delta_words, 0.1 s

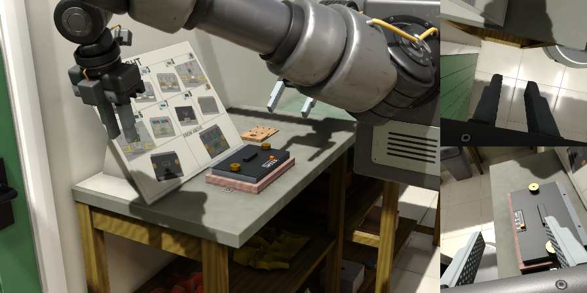R 137 351 1155, -44 57 -69, -84 0 54, 70. L -171 300 873, 14 97 22, 85 0 -53, 27. Base. Camera 486, -1 35 94, 100 3 0

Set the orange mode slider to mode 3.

done
